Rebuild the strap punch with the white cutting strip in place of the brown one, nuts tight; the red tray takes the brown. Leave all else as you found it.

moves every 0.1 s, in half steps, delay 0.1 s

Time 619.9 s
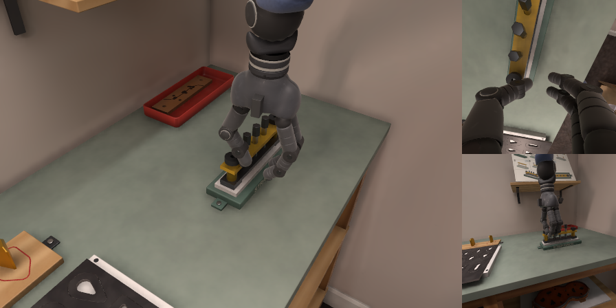C538 R516613383499600501594501465028t500476676i515527678m485526678e624499378

R460500499t500497501
R466500518t500496501
R480498534
R495498544t500494502
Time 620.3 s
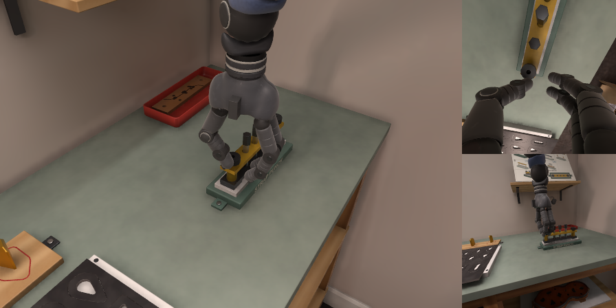C538 R508613383500600500594500466028t500476675i515527678m485526678e616498378

R517502548t500496501
R534502538e528506505
R542498519t500503499
R545494497t500505499
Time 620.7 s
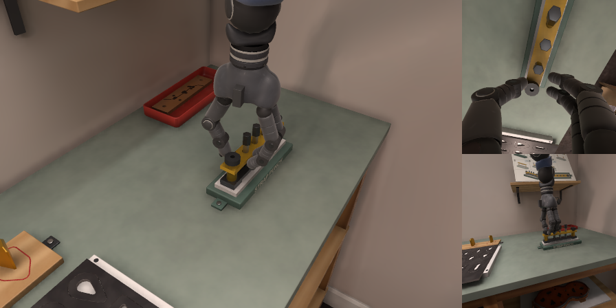C538 R511613392499600500594501466037t500467678i515527678m485526678e617500379

R537496476t500506498
R527498461t500508498
R506498448t500508498
R487496440t500505499
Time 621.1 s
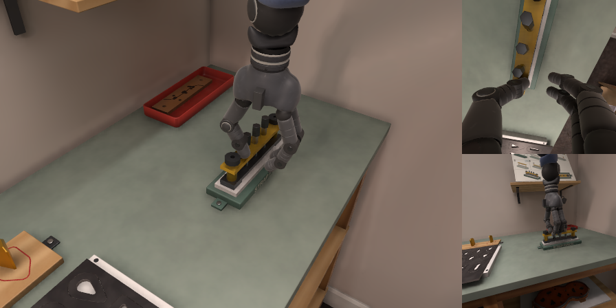C538 R518613389499600500593501464031t500473676i515527678m485526678e625500379

R469496456e472494497
R461498475t500498501e464496498
R462500498t500497501e464500502
R466498518t500495502
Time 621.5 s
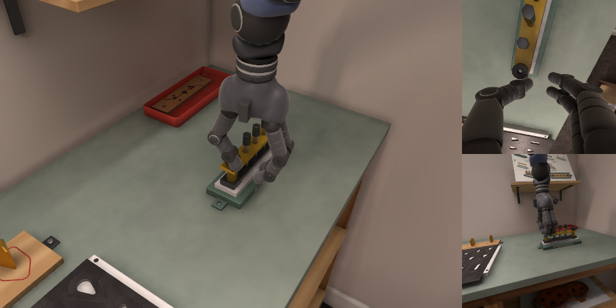C538 R511613381500600501594500465027t500477675i515527678m485526678e619498377

R478498532t500495502
R493498545t500492502
R516502550t500494502
R534504540
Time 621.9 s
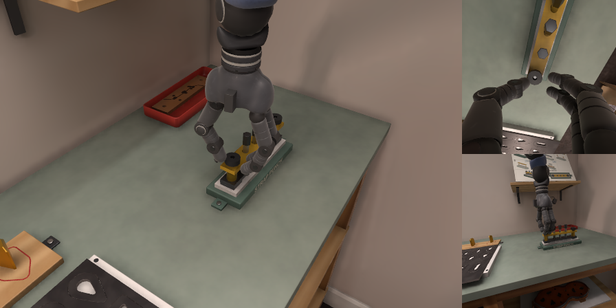C538 R507612388499600500594501466035t500469677i515527678m485526678e614498378

R544500519
R545496497t500504499e540502499
R537496476t500506498e535498496
R525496459t500507498
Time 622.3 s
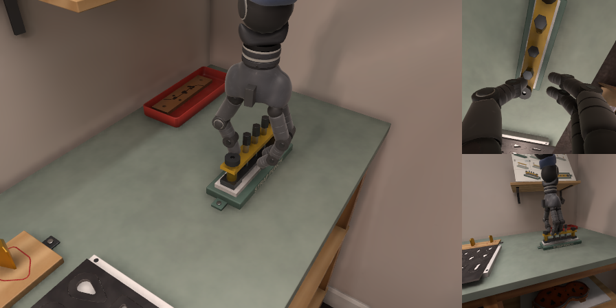C538 R516613392499600500594501465038t500466678i515527678m485526678e622500379

R506496448t500507498
R484496442t500504499
R469498456
R461500475
